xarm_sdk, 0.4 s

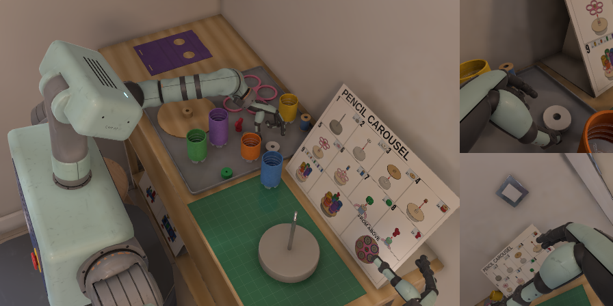R 495 -402 367, 24 97 -7, 90 -25 -37, 81, tips 13 -10 103, 18 89 104, 3 90 105. L 622 205 36, -10 -59 -80, -98 18 0, 39, tips 13 -4 105, 12 -75 105, 5 -37 62. Base. Camera 49 -641 1116, 30 58 -75, 89 -45 1
right.set_servo_cartesian([494.7, -402.1, 367.4, -100.1, -68.1, -4.7])
right.set_gripper_position(850)
right.move_thumb(12.6, -10.3, 103.3)
right.move_index(17.8, 89.0, 104.3)
right.move_middle(3.4, 89.6, 105.3)
left.set_servo_cartesian([622.0, 205.5, 35.6, -179.7, -37.0, -100.3])
left.set_gripper_position(412)
left.move_thumb(12.7, -4.1, 104.5)
left.move_index(12.4, -74.8, 105.0)
left.move_middle(5.3, -36.6, 62.2)
base.move(0.0, 0.0, 0.0)

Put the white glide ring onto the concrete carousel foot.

left.set_servo_cartesian([618.9, 186.7, 10.1, -179.9, -36.9, -100.7])
left.move_thumb(12.8, -3.8, 104.9)
left.move_index(12.5, -74.9, 105.0)
left.move_middle(5.2, -37.3, 62.3)
